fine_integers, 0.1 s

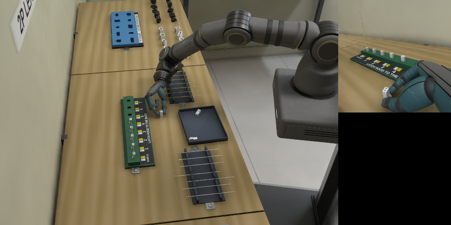R 555 71 817, -42 64 -64, 82 57 4, 3, tips 13 28 105, 13 51 105, 5 37 57. Base. Camera 364 1084 1647, 12 -77 -63, -99 -16 0
55522,7111,81651,-10566,-20757,-5418,294,1268,2833,10488,1317,5087,10550,531,3686,5709,0,0,0

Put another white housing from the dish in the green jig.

55523,7147,82403,-10941,-20714,-5529,835,1268,2432,10488,1218,5385,10550,529,3683,5799,10,-4,0
